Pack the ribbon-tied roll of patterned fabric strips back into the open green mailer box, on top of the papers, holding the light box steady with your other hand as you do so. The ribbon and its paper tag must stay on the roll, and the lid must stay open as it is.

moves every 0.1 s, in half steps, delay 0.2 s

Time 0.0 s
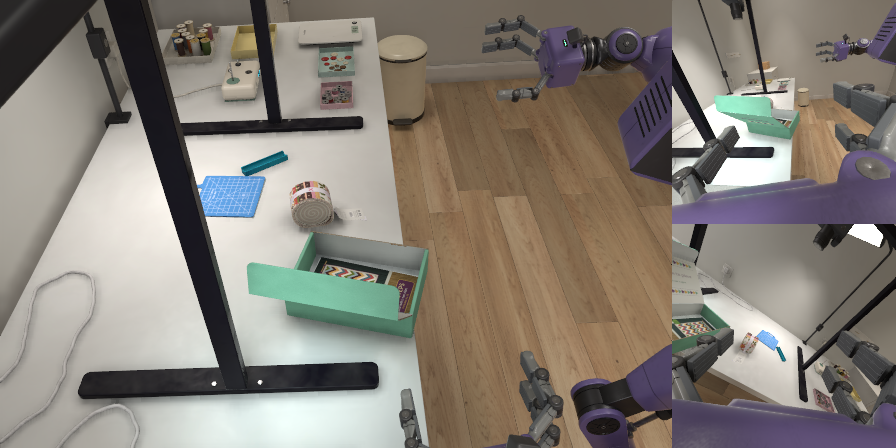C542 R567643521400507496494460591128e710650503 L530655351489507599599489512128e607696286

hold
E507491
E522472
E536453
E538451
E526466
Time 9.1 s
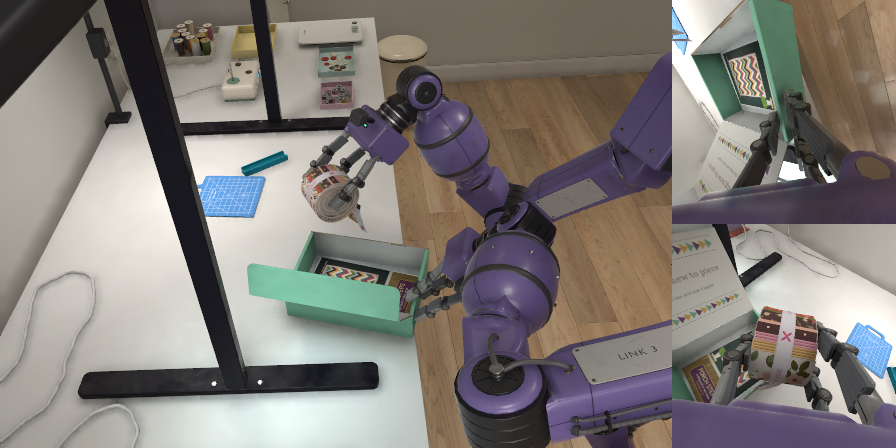C542 R488677470431565467456500590063e578706482 L527708431439578516575563479015e538651341

R548574454499500498500e576552475
R529590473501502496500
R506596481501502496500
R481588481501500496500
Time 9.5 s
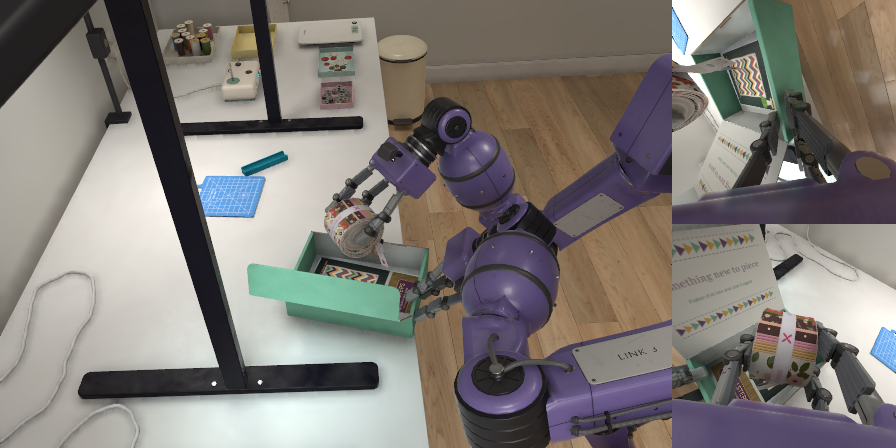C542 R500689455431563465454499589063e594718473 L527708431439578516575563479015e538652341

R465570478e516514459
R465552482e501508447
R472538486e501506460
R480528490e502504480
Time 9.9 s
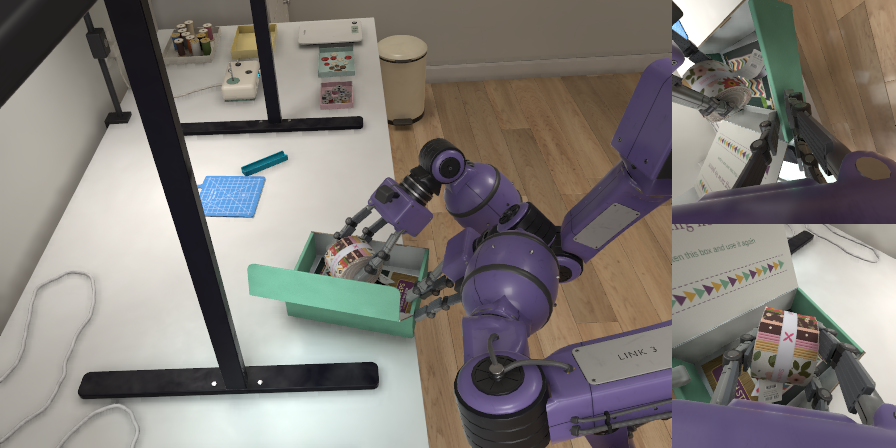C542 R496705451433565465454500589063e600722467 L527708431439578516575563479015e538651341

R485524492e503504491
R492514494
R497504499
hold
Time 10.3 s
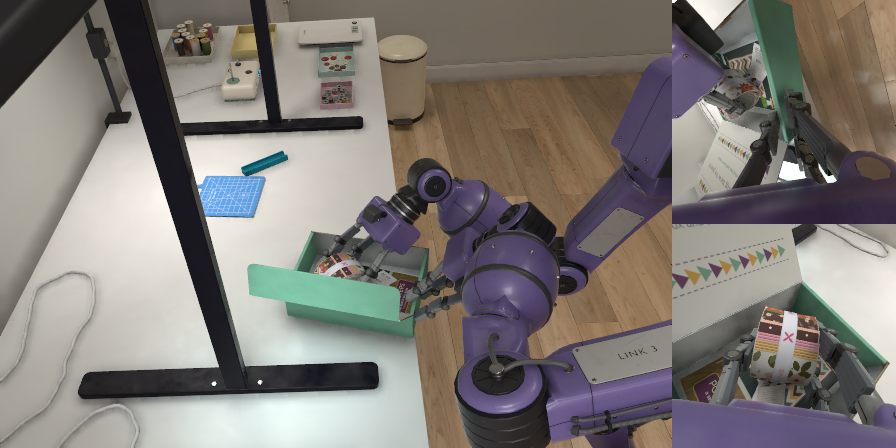C542 R491713448433565465454500589063e600723461 L527708431439578516575563479015e538651341

hold
R500500500500500500519
hold
hold
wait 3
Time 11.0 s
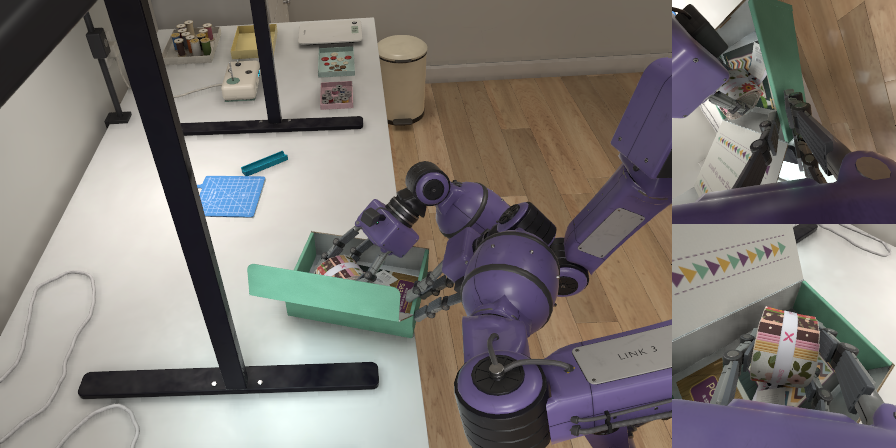C542 R491713448433565465454500589072e600723461 L527708431439578516575563479015e538651341

hold
hold
R508488504
R518468511
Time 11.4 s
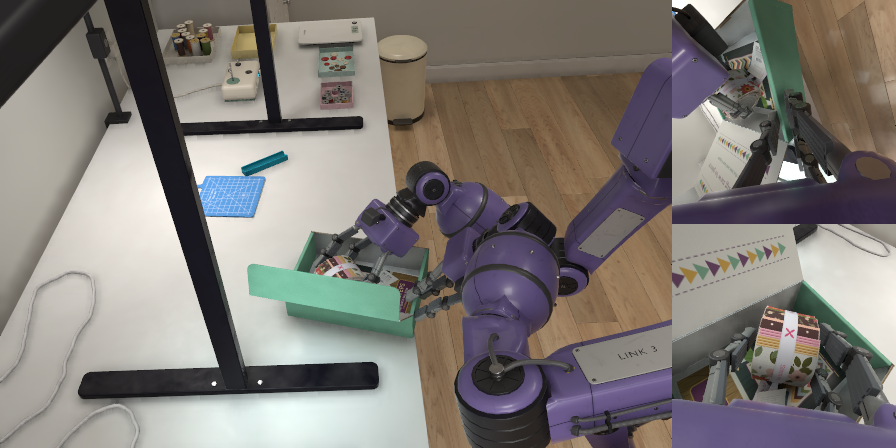C542 R491713448433565465454500589082e600723461 L527708431439578516575563479015e538651341

R532446519499500503500 L500500500500500500526
R544428523497498505500
R549418528496496506500
R549414528496496508500
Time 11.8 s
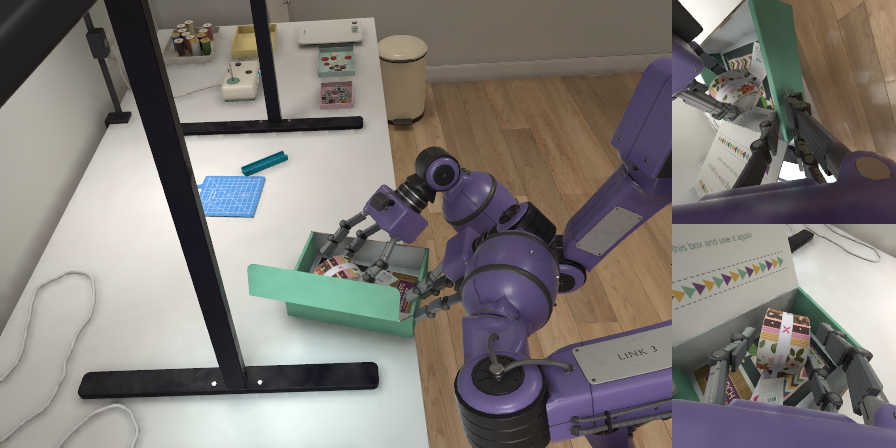C542 R498702452431563464454500589082e599722464 L527708431439578516575563479015e538651341

R547418527496496508500e485488532
R541426522494494508500e484486533
R534440518494494508500 L504490501
R523456513 L514472497
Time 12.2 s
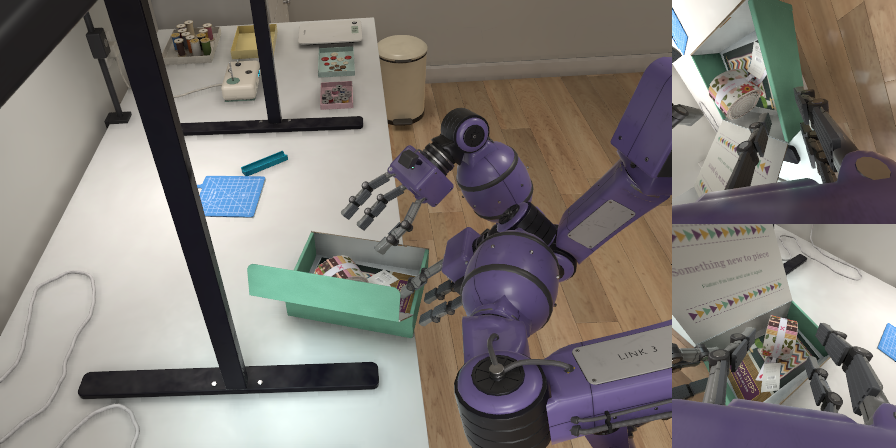C542 R507686457429559461452500588082e597720468 L527708431439578516575563479041e539651341

R513472508499498503500 L525446494502500499500e494466502
L535426492501500497500
R503498501 L540416493
R500500500 L538420494501502496500
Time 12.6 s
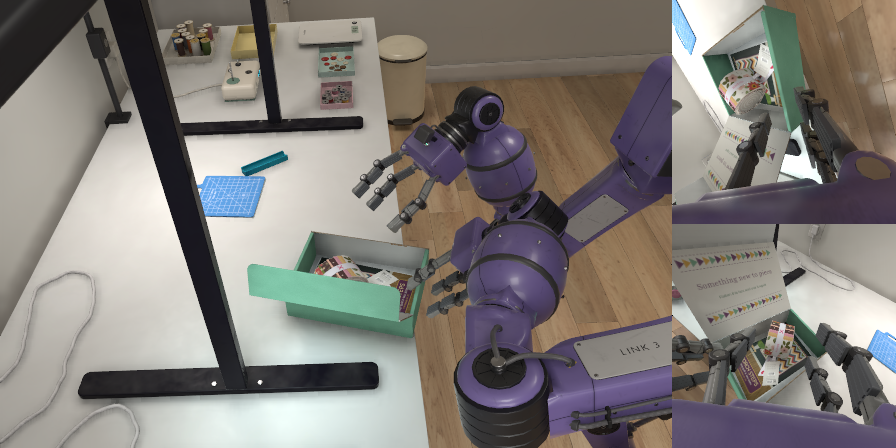C542 R511678459428555458450500586082e594718472 L531700430440578517575563480041e538648341

L532432494
L523450494
L514470497499500498500
hold
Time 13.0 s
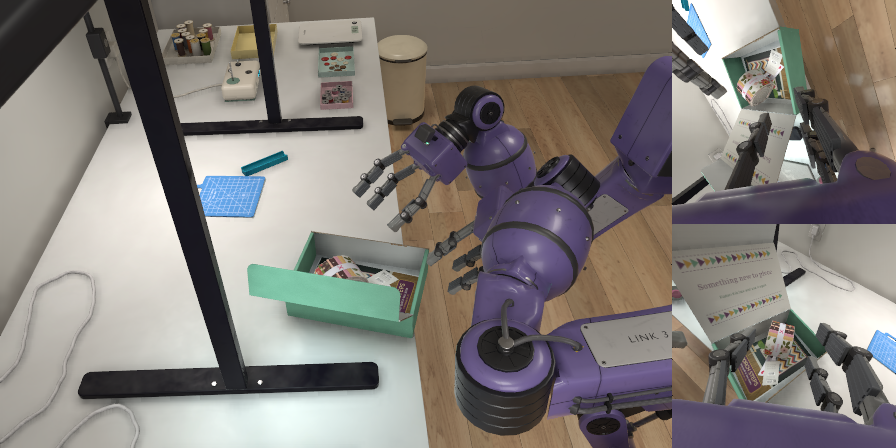C542 R511678459428555458450500586082e594718473 L538684429441579518576561479041e537639342

hold
hold
hold
hold
